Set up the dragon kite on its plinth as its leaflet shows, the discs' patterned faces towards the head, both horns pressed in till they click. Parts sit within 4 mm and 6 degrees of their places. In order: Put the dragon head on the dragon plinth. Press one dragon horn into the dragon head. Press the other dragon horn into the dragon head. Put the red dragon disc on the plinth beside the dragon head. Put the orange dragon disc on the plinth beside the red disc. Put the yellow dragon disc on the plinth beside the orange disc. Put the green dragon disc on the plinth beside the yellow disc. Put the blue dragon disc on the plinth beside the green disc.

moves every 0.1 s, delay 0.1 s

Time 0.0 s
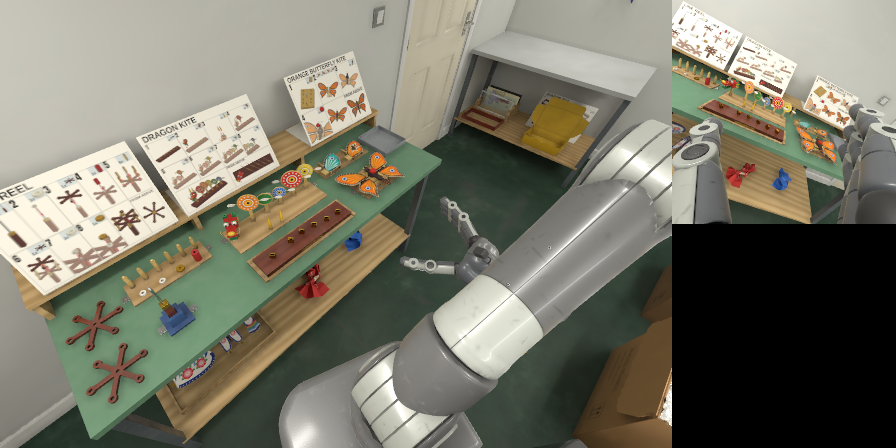C549 R559655373428507569561460568153t500408676i530590678m500590678r470590678e584555312 E477549

hold
B500500496
B500500487
B500500473
B500500460
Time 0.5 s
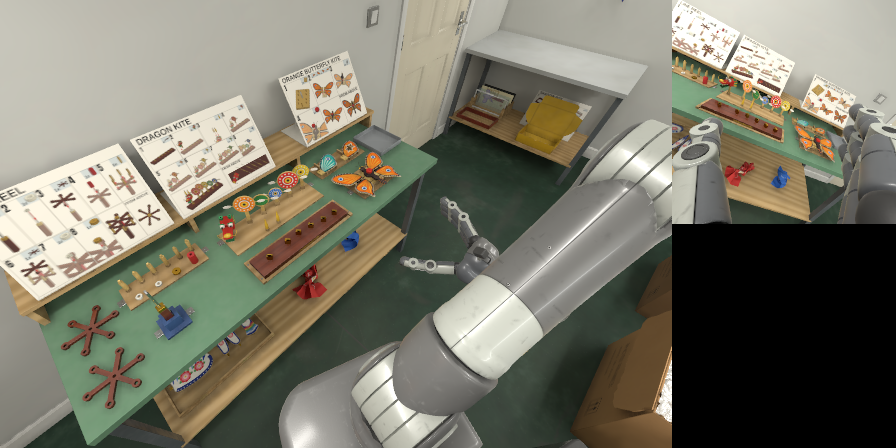C549 R559655373428507569561460568153t500408676i530590678m500590678r470590678e584555313 E477549

R501500499 B500500450
B500500441
R501500500 B500500434
B500500429
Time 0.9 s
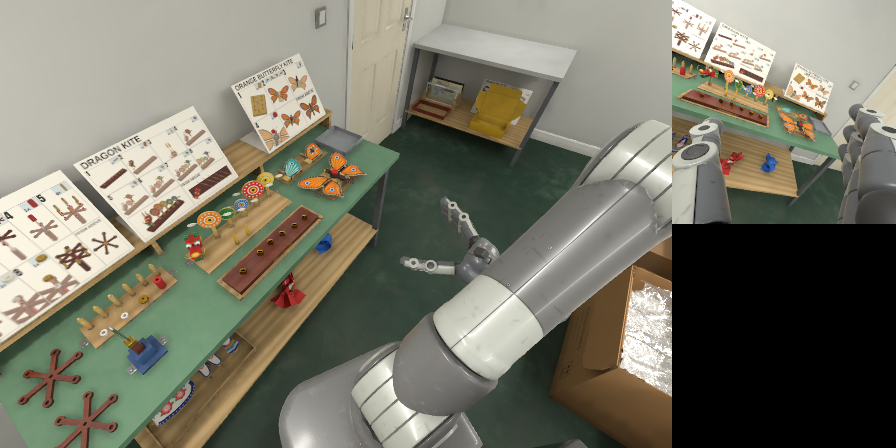C549 R559655372428507569561460568153t500408676i530590678m500590678r470590678e583555313 E477549

B500500427
B500500427
B500500430
B500500436
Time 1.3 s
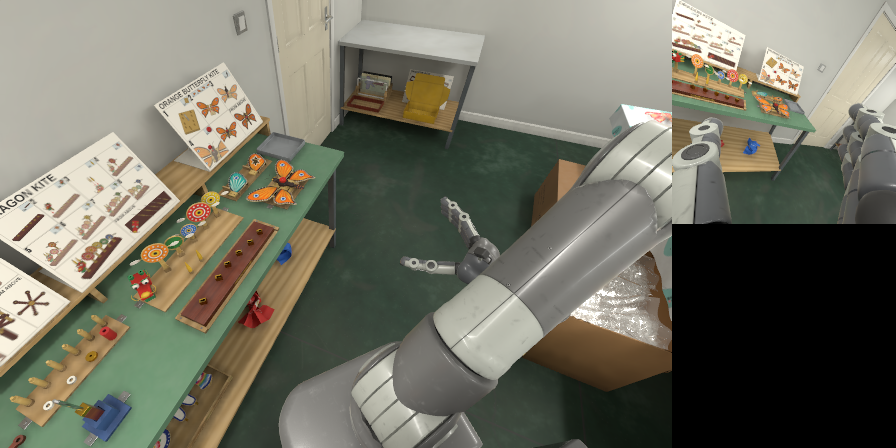C549 R560655372428507569561460568153t500408676i530590678m500590678r470590678e583555313 E477549

B500500443
B500500453
B500500464
B500500476
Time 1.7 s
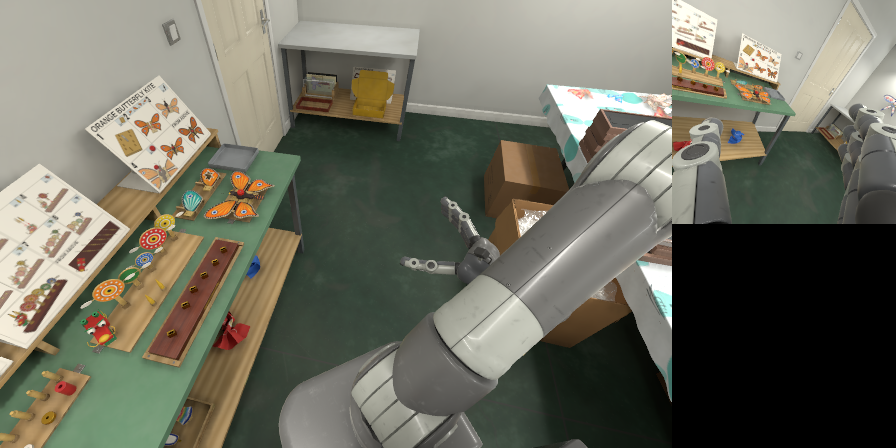C549 R560655372428507569561460568153t500408676i530590678m500590678r470590678e583555313 E477549

R499500500 B500500489
R498500500 B505500498
B516500501
R499500502 B528500501
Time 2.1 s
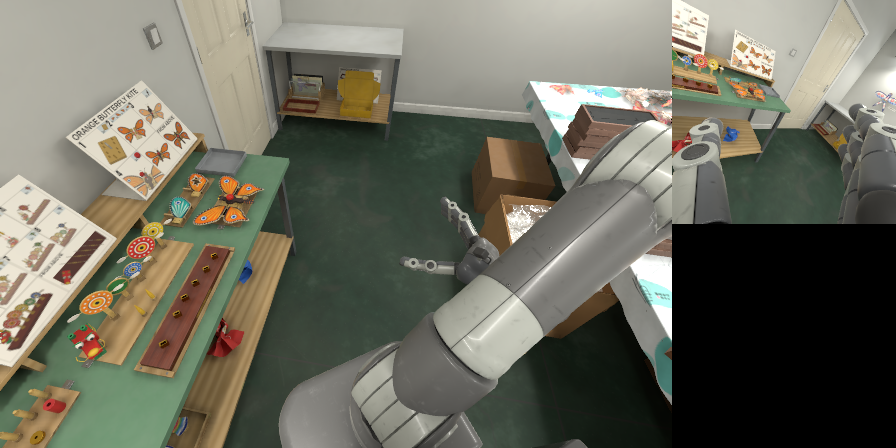C549 R559655373428507569561460568153t500408676i530590678m500590678r470590678e584555313 E477549

B540500501
B549500501
B556500500
B560500500
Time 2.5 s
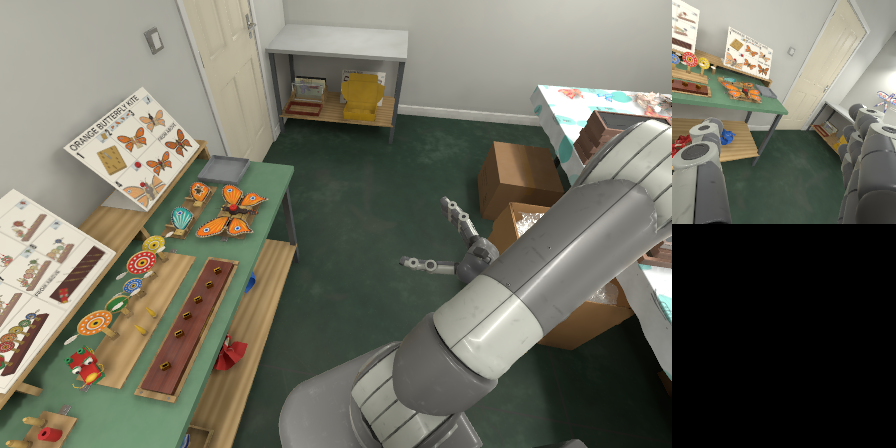C549 R559655373428507569561460568153t500408676i530590678m500590678r470590678e585555309 E477549

B561500500
B559500500
B555500500
B547500501
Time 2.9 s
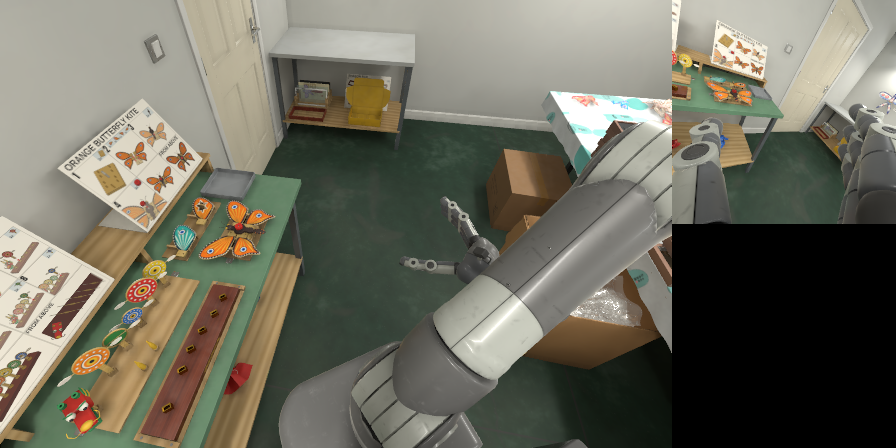C549 R559655372428507569561460568153t500408676i530590678m500590678r470590678e585555309 E477549

B538500501
B527500500
B514500500
hold
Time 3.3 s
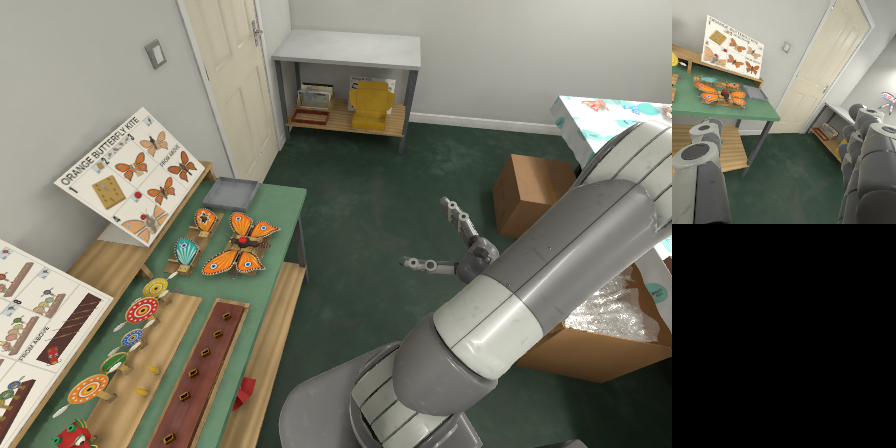C549 R559655372428507569561460568153t500408676i530590678m500590678r470590678e584555311 E477549

hold
hold
hold
E502500
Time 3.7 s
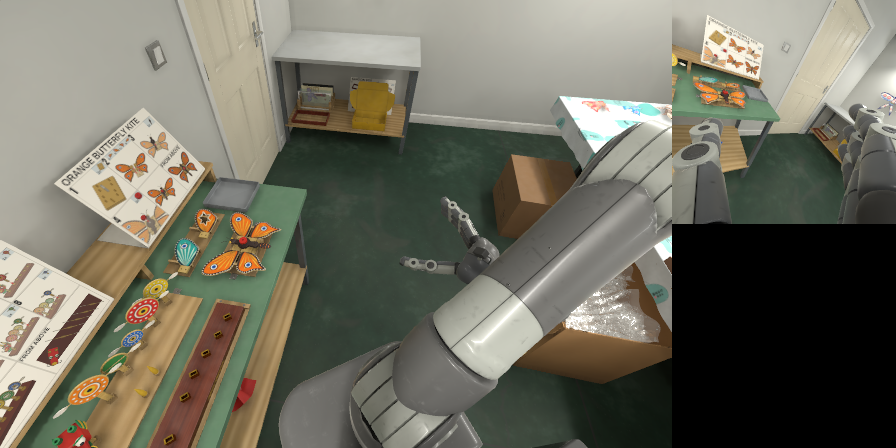C549 R559655372428507569561460568153t500408676i530590678m500590678r470590678e584555312 E477549

E516503
E543507
E576512
E607517
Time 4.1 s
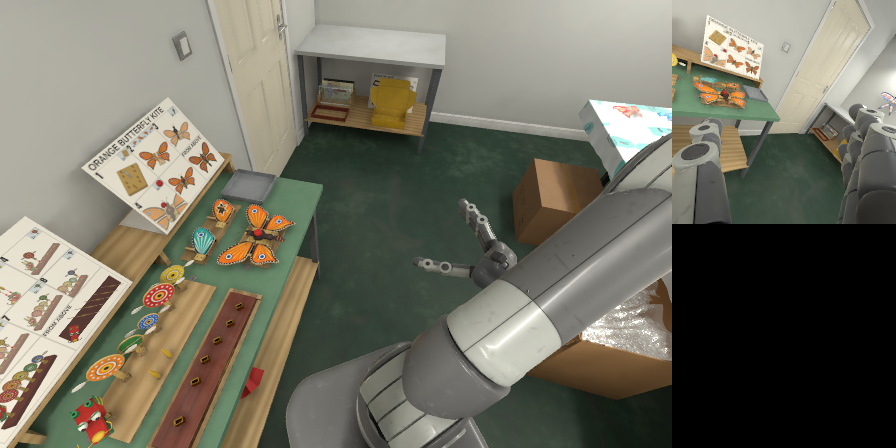C550 R574654366436507576568460561153t500408676i530590678m500590678r470590678e592555303 E483550

E629520
E639522
E637522
E622519
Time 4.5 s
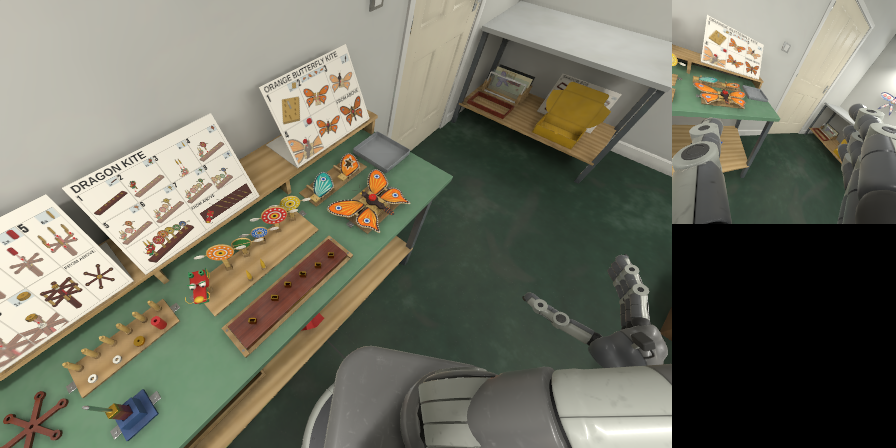C555 R635653307486507599590460516153t500408676i530590678m500590678r470590678e617553244 E515555

E596515
E562510
hold
hold
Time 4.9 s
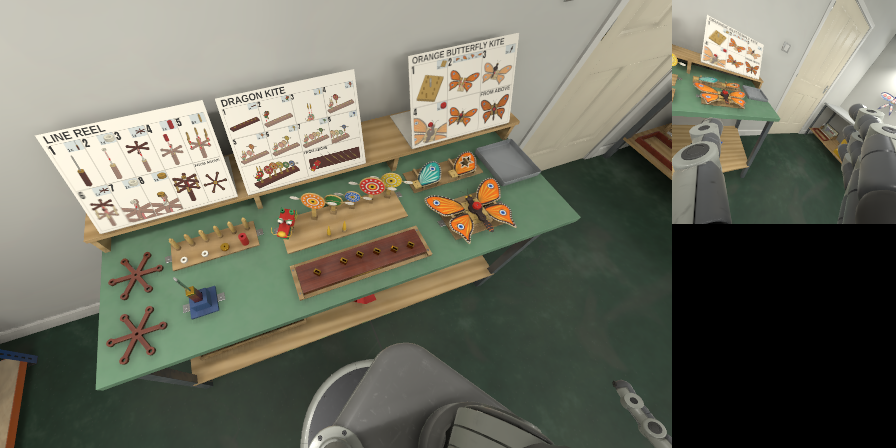C559 R655651247527507596589460478153t500408676i530590678m500590678r470590678e613552197 E539559

hold
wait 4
Ri500504499r500504499
Ri500514494r500514494
Ri500522488r500522488
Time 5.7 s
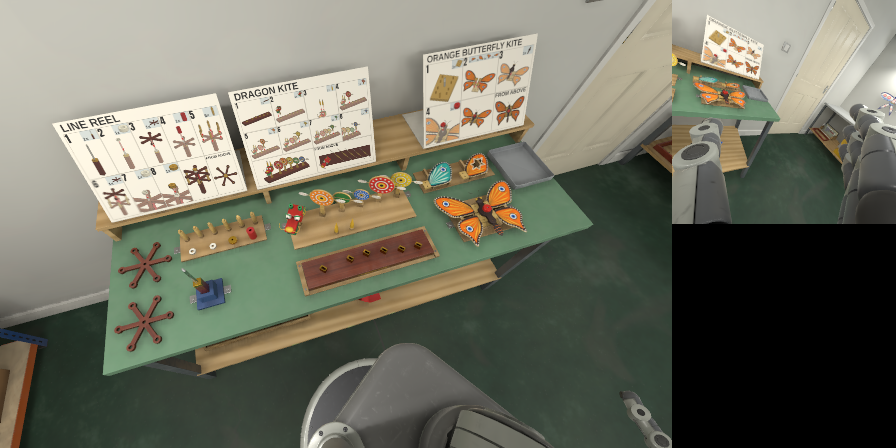C559 R655651245528507596589460477153t500408676i530595677m500590678r470595677e612552195 E540559

Ri500522487r500522487
Ri500517489r500517489
Ri500514489r500514489
Ri500509492r500509492
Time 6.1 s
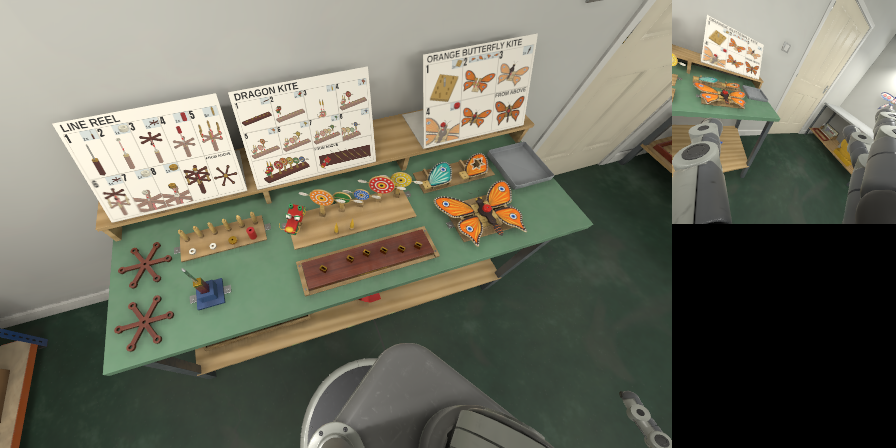C559 R655651245528507596589460477153t500407676i530619662m500590678r470619662e612552195 E540559

Ri500505496r500505496
Rt500502500i500505495m500499500r500505495
R498500503500498502500t500510500m500490500
R495501507500496504500t500512500m500488500
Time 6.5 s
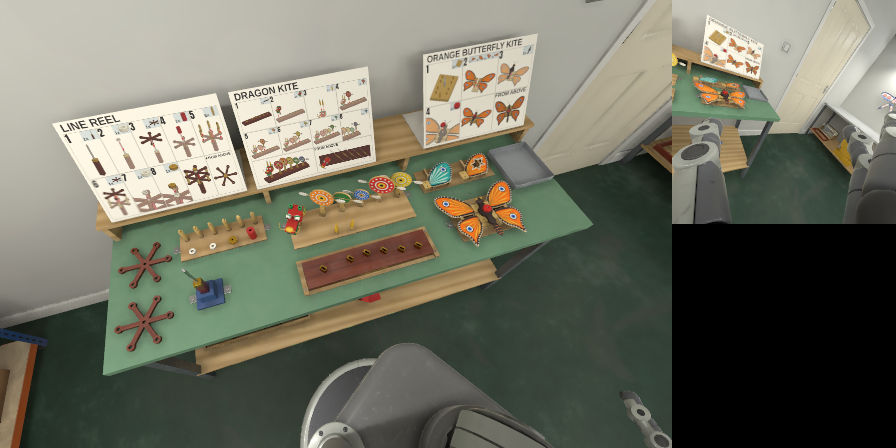C559 R654651246527507596590461478153t500410676i530623658m500587679r470623658e612552196 E540559

R491501514499492507500t500511500m500489500
R486501523498487512500t500509499m500490499
R479501532496482517500t500507499m500489499
R473502538494479521500t500507500m500489500
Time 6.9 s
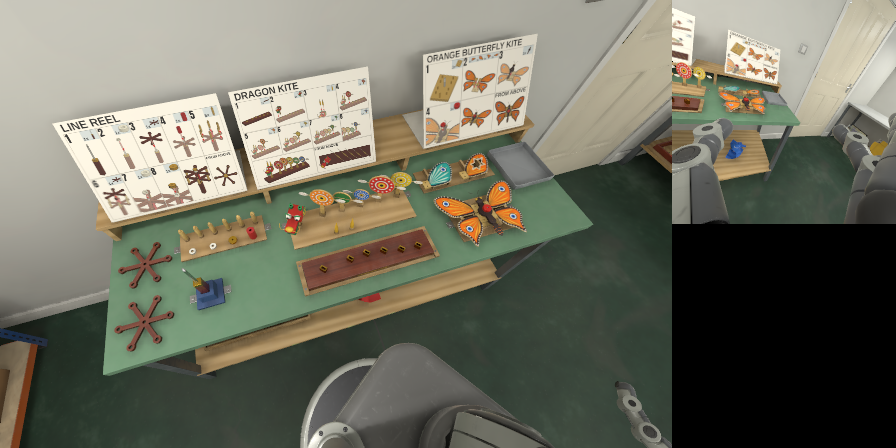C559 R649652253511512599596474492129t500422676i530625657m500574678r470625657e614551201 E540559

R468501542490477523500t500506500m500488500
R465500542486476524500t500507500m500487500
R463500542483477522500t500508500m500488500
R462499541480478520500t500508500m500488500
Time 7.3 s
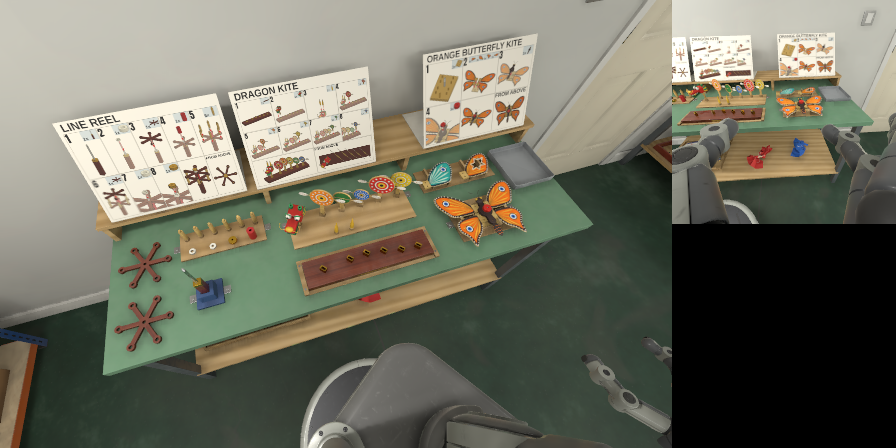C559 R633653271470526592595512528107t500429676i530625656m500559678r470625656e614546218 E540559

R461498540477480518500t500509500m500488500
R461498539475482515500t500509500m500488500
R462498537473483511500t500509500m500495500
R463497535472485507500t500510500m500495500
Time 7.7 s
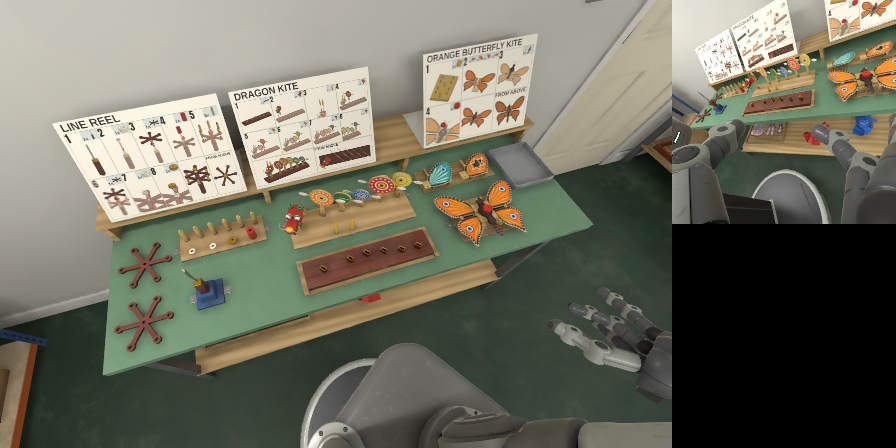C559 R615653288437543564576549542084t500438676i530625656m500546678r470625656e608540239 E540559

R463496535473487504500t500510500
R462496535473488501500t500510500
R462497535472489497500t500511500m500499500
R462497535474491493500t500504499i500498502m500490498r500498502
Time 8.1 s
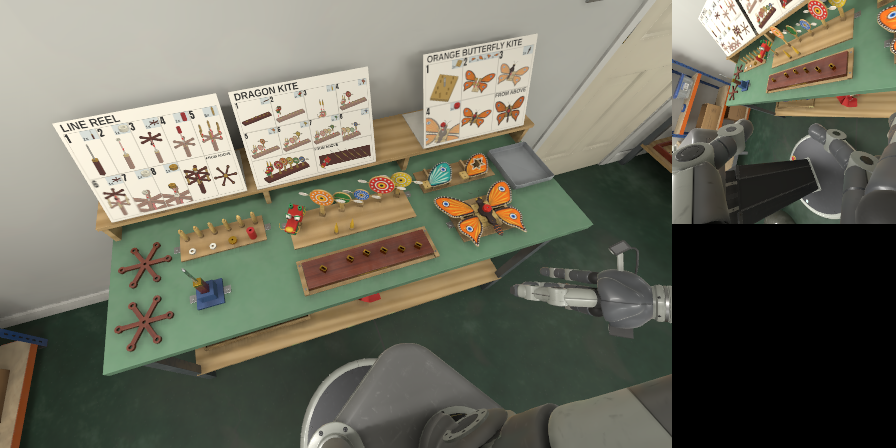C559 R597652303425560527566569530071t500449676i530625656m500543678r470625656e594535256 E540559

R462496535476493491500t500502500i500500501m500499500r500500501
R462496535477495488500t500503499m500501500
R460496537479496484500t500503500
R458496539482497482500
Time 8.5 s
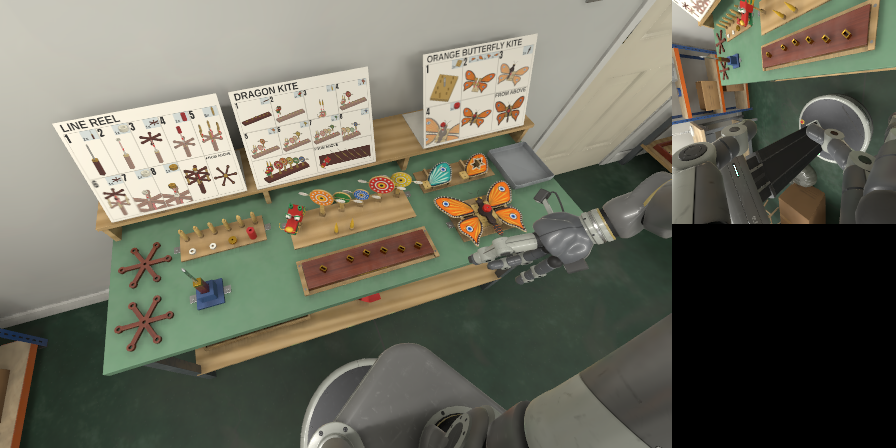C559 R578650320438578490577563510064t500454676i530625657m500541678r470625657e575531268 E540559

R456497541485498480500
R454498541489500479500
R452498541493501478500
R451499540497502478500
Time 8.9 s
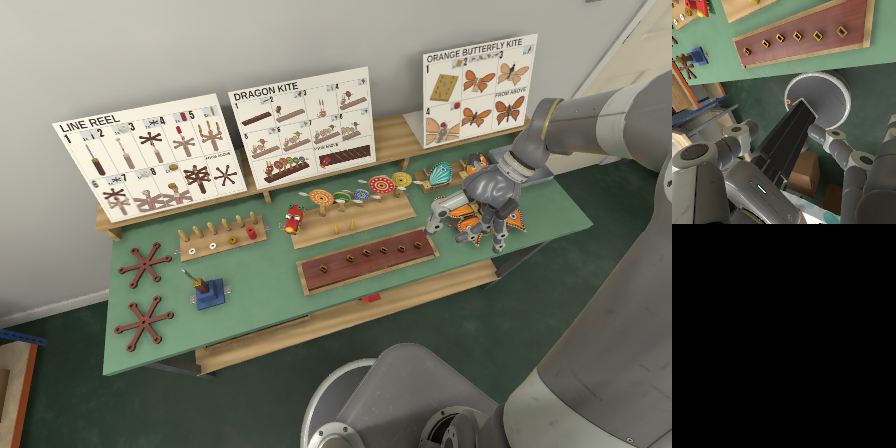C559 R558650338466590474593535501064t500455676i530625657m500542678r470625657e561532276 E540559

R450500539500503480500e463506515
R449500537503503481500
R448501535506504483500
R448501533509504485500
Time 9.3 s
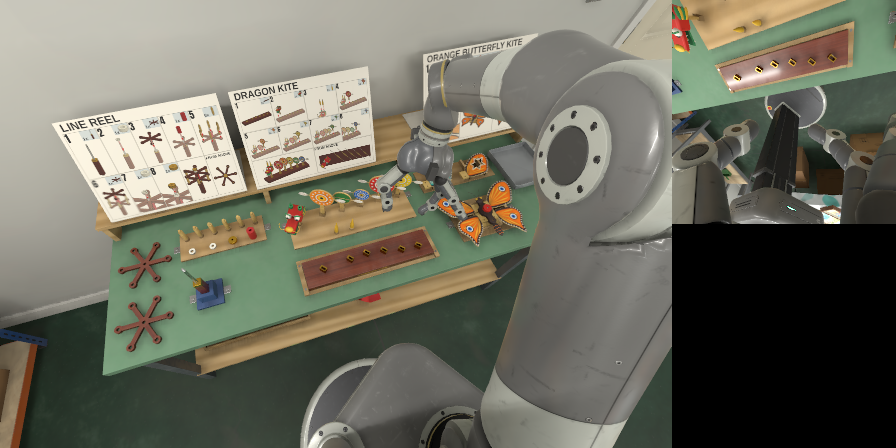C559 R535650355493597478600507497064t500455676i530624657m500542678r470625657e545536283 E540559

R448502531511504487500
R446503528512505490500
R445503526514505492500
R445503524515504494500
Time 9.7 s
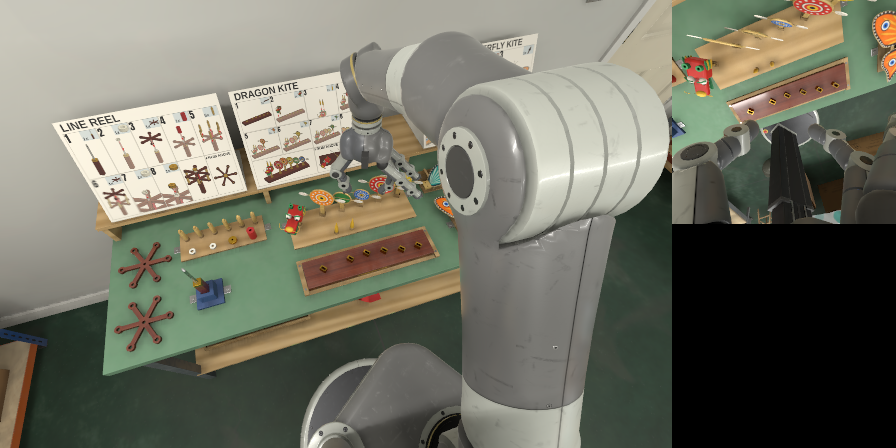C559 R511651368509599495599491490064t500455676i530624657m500542678r470625657e529540285 E540559

R444503521515504496500
R445504519515504498500
R445504516515504500500
R450503512514504502500
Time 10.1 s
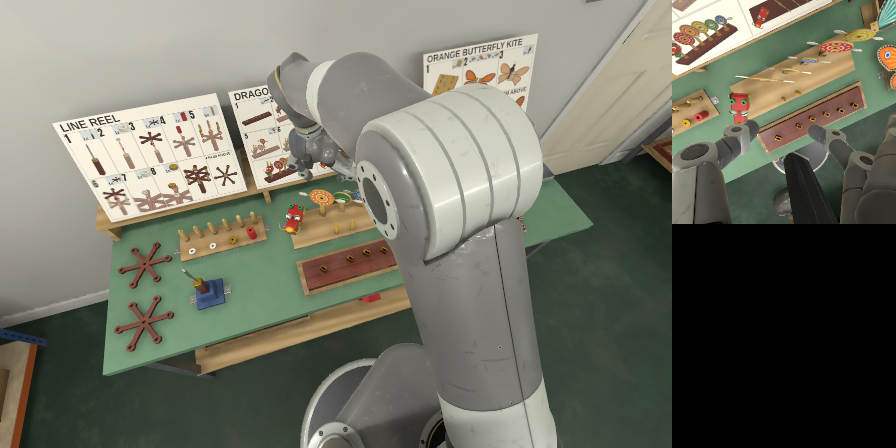C559 R488652376513598514598489483064t500455676i530624657m500542678r470625657e519543285 E540559

R459503508511503503500
R470502506509501503500
R482501504506501503500
R491501502503501502500
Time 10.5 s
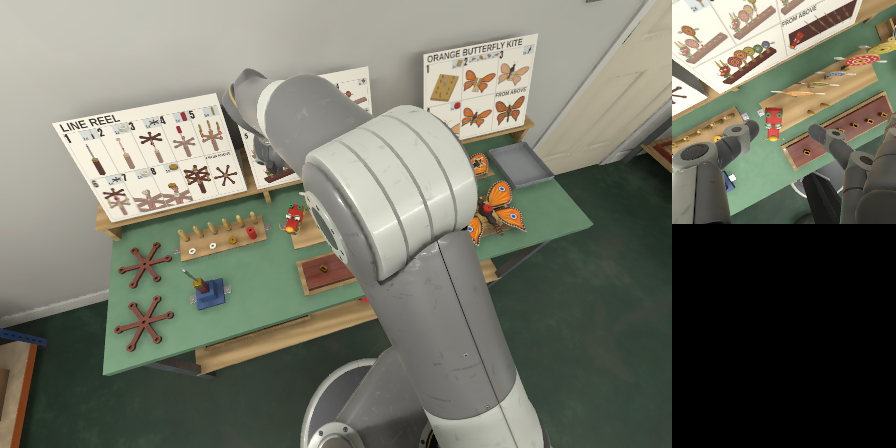C559 R471653379510595528597496478064t500455676i530624657m500542678r470625657e509546282 E540559

R497500501
hold
hold
hold
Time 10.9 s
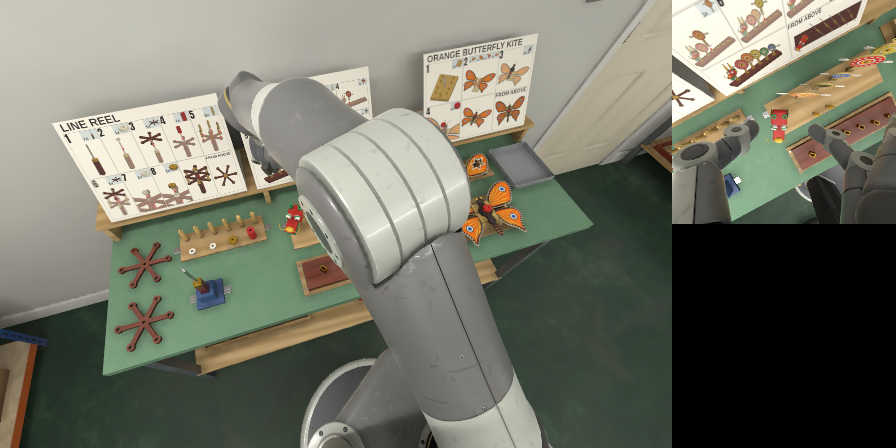C559 R469653380510595529597497477064t500455676i530624657m500542678r470625657e508547282 E540559

hold
hold
R501500500
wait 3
R501501499
R501506499e501505500
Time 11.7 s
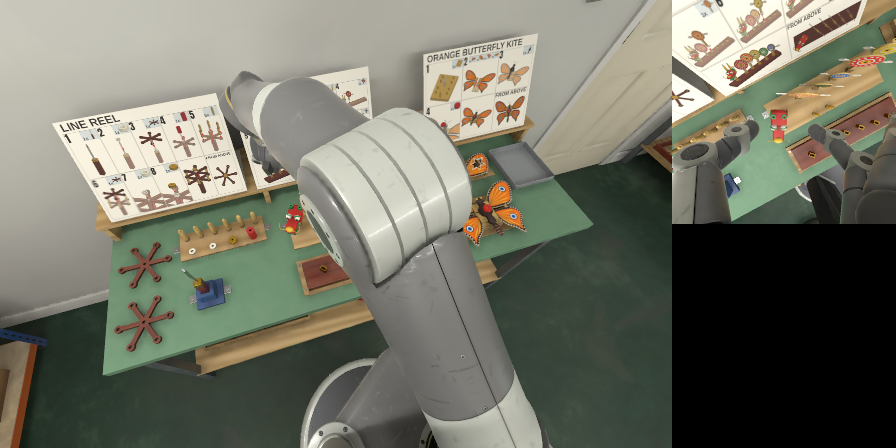C559 R469653380509595529597497477064t500455676i530624657m500542678r470625657e508547282 E540559

R500513500e500513500
R500519500e500519500
R500523500e500521500
R501525500e499522501
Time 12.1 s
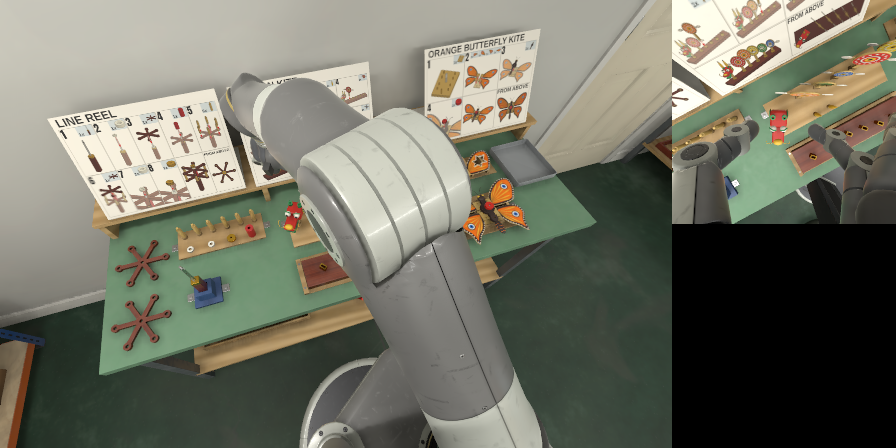C559 R469654380509595529597497477064t500455676i530624657m500542678r470625657e508547282 E540559

R500522500e499521500
R499520500e500520500
R500519500e500519500
R501518500e500518500
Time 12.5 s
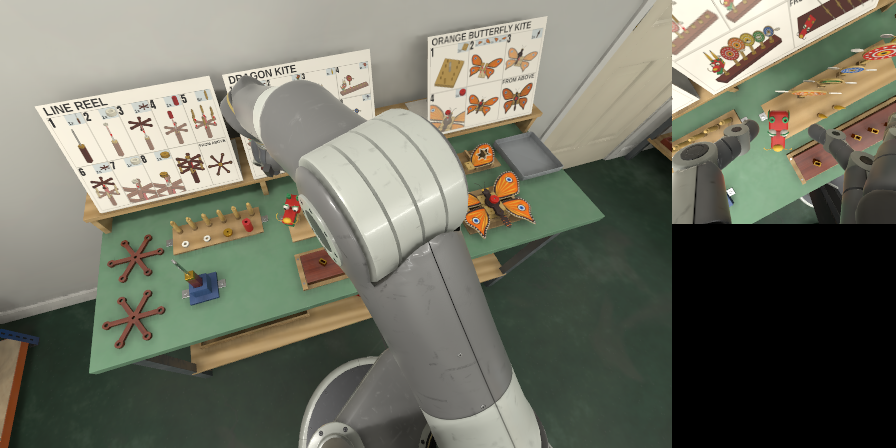C559 R469655380509595529597497477064t500455676i530624657m500542678r470625657e508548282 E540559

R500518500e500518499
R500517500e501518499
R500518500e501519499
R501519500e501519499
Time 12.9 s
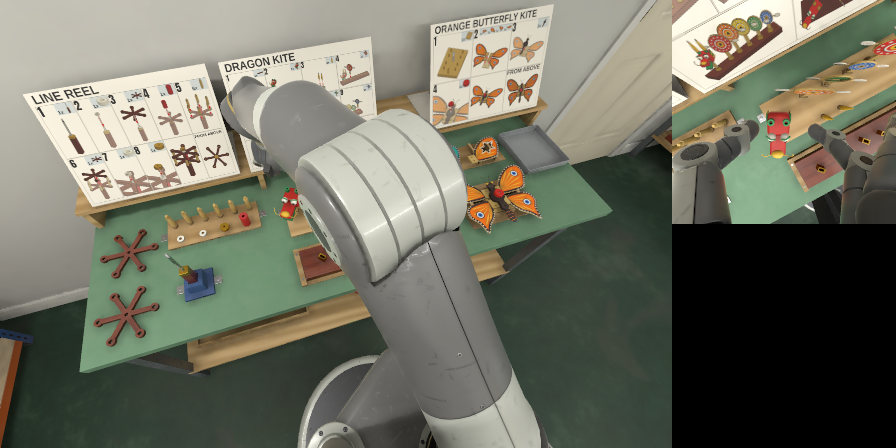C559 R469655380509595529597497477064t500455676i530624657m500542678r470625657e508548282 E540559

R500517500e501519499
R500510500e502515498
hold
hold
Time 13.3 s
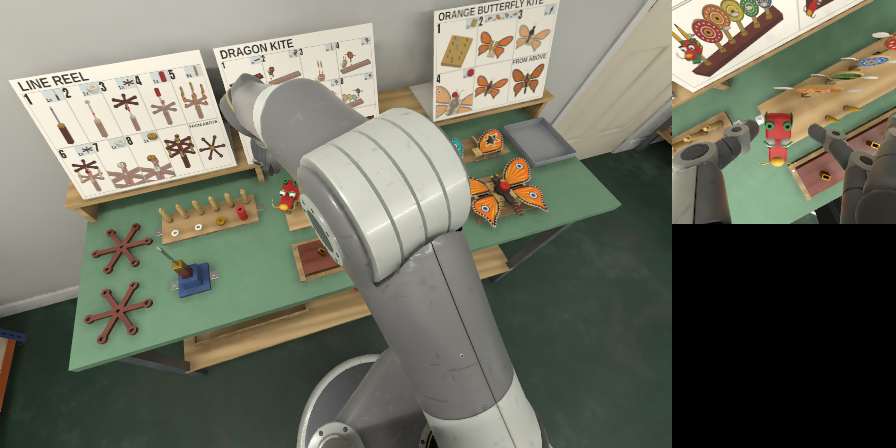C559 R469653380509595529597497477064t500455676i530624657m500542678r470625657e508547282 E540559

hold
hold
hold
R498505498
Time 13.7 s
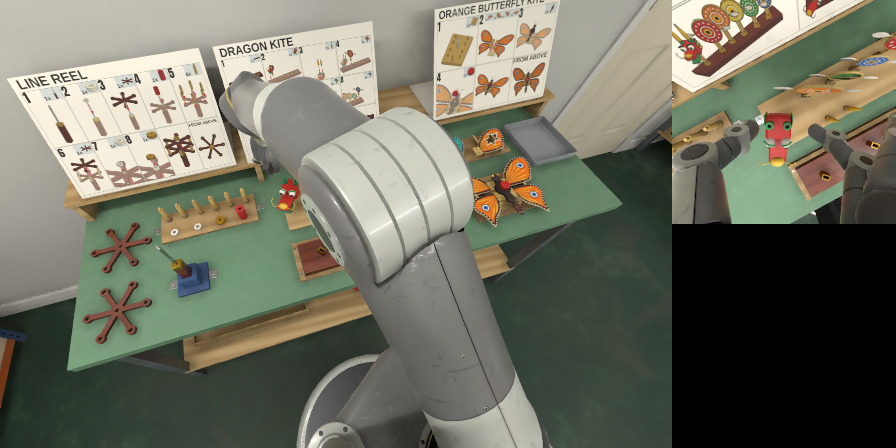C559 R469653380509595529597497477064t500455676i530624657m500542678r470625657e508546282 E540559

R495511496t500504500m500496500
R494518495500499500500i500499501m500494499r500499501
R494522496t500503500i500500499m500497500r500500499
R497523497t500505499i500499501m500493499r500499501
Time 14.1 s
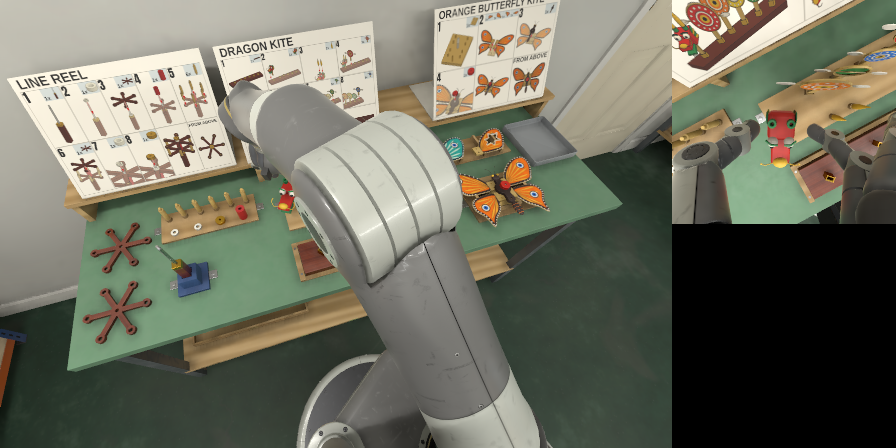C559 R468658379509595529597497478059t500457676i530624657m500539678r470624657e507548282 E540559

R499523499t500501500i500501499m500501501r500501499
R500519500
R500514499
R500506499i500501499r500501499
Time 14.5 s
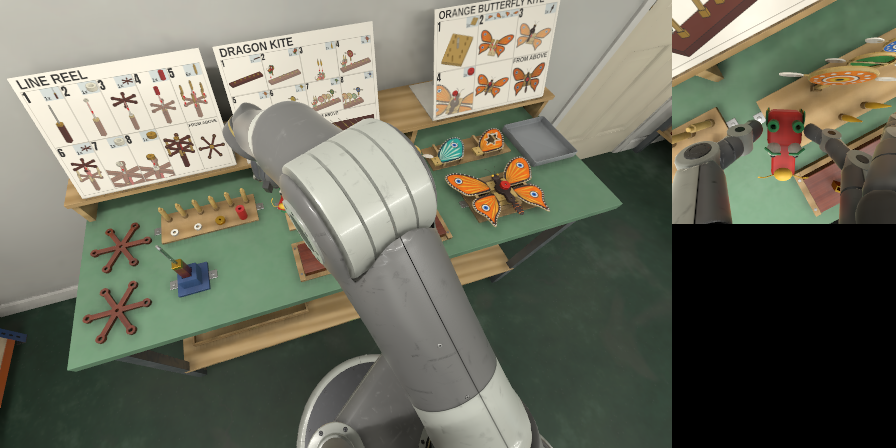C559 R467668378509595529597497478054t500460676i530624658m500537678r470624658e504552285 E540559

hold
hold
Rt500504500i500502498m500496500r500502498
Rt500505500m500495500
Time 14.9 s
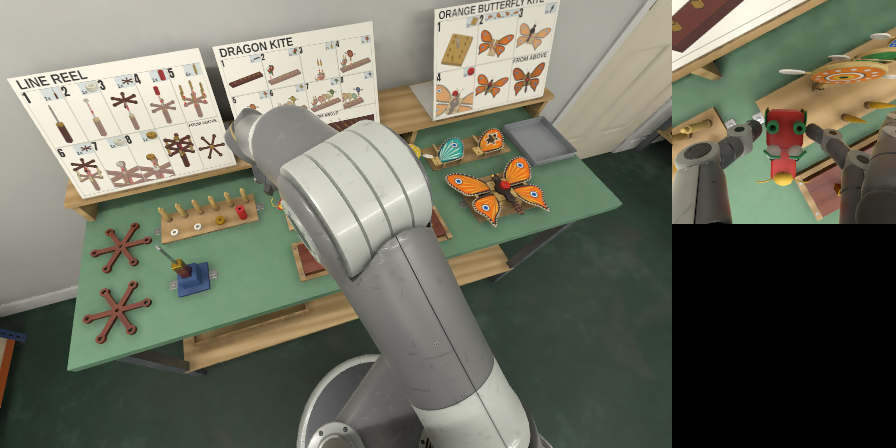C559 R467669378509595529597497478056t500459676i530623659m500538678r470623659e504552285 E540559

Rm500495500
Rt500505500m500495500
Rt500505500m500495500
Rt500505500m500495500
